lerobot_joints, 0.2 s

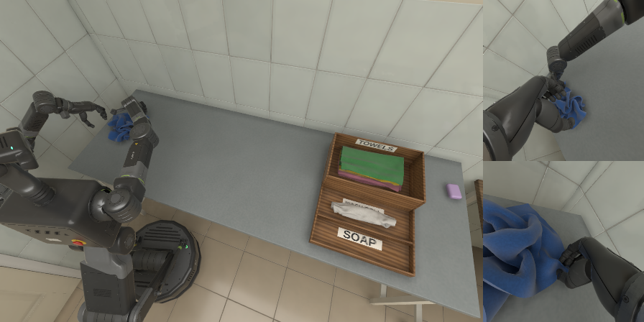R joints 89 -4 -97 35 84 -44 14, 691 58 16, 2 1 -100, 87 49 2, 15, tips 16 35 122, 21 64 124, 4 66 124, -12 63 122, -28 65 109. L joints 81 38 -48 111 72 -93 27, 477 114 213, 0 0 -100, -81 58 0, 52, tips 15 -13 125, 21 -80 126, 4 -80 125, -12 -81 122, -27 -83 109. Torso joints 254. Base. Camera -225 -714 1010, 53 11 -84, 9 -99 -7
{"right_j1.pos": 89.3, "right_j2.pos": -3.5, "right_j3.pos": -97.2, "right_j4.pos": 35.5, "right_j5.pos": 84.0, "right_j6.pos": -44.2, "right_j7.pos": 13.9, "right_grip.pos": 15, "right_thumb_x.pos": 15.5, "right_thumb_y.pos": 34.9, "right_thumb_z.pos": 122.3, "right_index_x.pos": 20.5, "right_index_y.pos": 63.6, "right_index_z.pos": 124.3, "right_middle_x.pos": 3.9, "right_middle_y.pos": 65.7, "right_middle_z.pos": 124.1, "right_ring_x.pos": -12.1, "right_ring_y.pos": 63.0, "right_ring_z.pos": 121.7, "right_little_x.pos": -28.0, "right_little_y.pos": 65.1, "right_little_z.pos": 109.2, "left_j1.pos": 81.0, "left_j2.pos": 37.7, "left_j3.pos": -47.8, "left_j4.pos": 110.7, "left_j5.pos": 72.3, "left_j6.pos": -93.0, "left_j7.pos": 27.3, "left_grip.pos": 54, "left_thumb_x.pos": 15.1, "left_thumb_y.pos": -13.4, "left_thumb_z.pos": 124.5, "left_index_x.pos": 21.0, "left_index_y.pos": -80.0, "left_index_z.pos": 125.6, "left_middle_x.pos": 3.9, "left_middle_y.pos": -80.1, "left_middle_z.pos": 125.2, "left_ring_x.pos": -12.4, "left_ring_y.pos": -81.0, "left_ring_z.pos": 121.5, "left_little_x.pos": -27.2, "left_little_y.pos": -82.7, "left_little_z.pos": 108.9, "t1.pos": 254.3, "forward.pos": 0.0, "left.pos": 0.0, "turn_left.pos": 0.0}

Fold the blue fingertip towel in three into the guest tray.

{"right_j1.pos": 89.1, "right_j2.pos": -3.7, "right_j3.pos": -97.3, "right_j4.pos": 35.5, "right_j5.pos": 83.9, "right_j6.pos": -44.3, "right_j7.pos": 14.1, "right_grip.pos": 0, "right_thumb_x.pos": 16.5, "right_thumb_y.pos": 43.9, "right_thumb_z.pos": 120.3, "right_index_x.pos": 20.6, "right_index_y.pos": 58.4, "right_index_z.pos": 123.3, "right_middle_x.pos": 3.9, "right_middle_y.pos": 61.7, "right_middle_z.pos": 124.1, "right_ring_x.pos": -12.1, "right_ring_y.pos": 61.0, "right_ring_z.pos": 121.7, "right_little_x.pos": -27.0, "right_little_y.pos": 63.4, "right_little_z.pos": 109.2, "left_j1.pos": 81.0, "left_j2.pos": 37.7, "left_j3.pos": -47.9, "left_j4.pos": 110.7, "left_j5.pos": 72.3, "left_j6.pos": -93.0, "left_j7.pos": 27.3, "left_grip.pos": 54, "left_thumb_x.pos": 15.3, "left_thumb_y.pos": -13.8, "left_thumb_z.pos": 124.5, "left_index_x.pos": 21.0, "left_index_y.pos": -79.8, "left_index_z.pos": 125.6, "left_middle_x.pos": 3.8, "left_middle_y.pos": -79.9, "left_middle_z.pos": 125.2, "left_ring_x.pos": -12.4, "left_ring_y.pos": -81.4, "left_ring_z.pos": 121.5, "left_little_x.pos": -27.3, "left_little_y.pos": -82.7, "left_little_z.pos": 108.9, "t1.pos": 254.1, "forward.pos": 0.0, "left.pos": 0.1, "turn_left.pos": 0.0}
